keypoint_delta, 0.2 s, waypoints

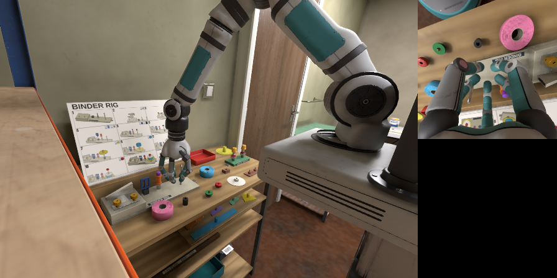R -98 363 629, 0 100 0, -89 0 46, 31, tips 0 -23 146, 22 -7 146, 14 19 147, -14 19 147, -22 -7 147. Base. Camera 458, 2 31 95, 100 -7 0

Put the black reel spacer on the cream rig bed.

R534516474504500497497500503t500500500i500500500m500500500r500499500l500500500
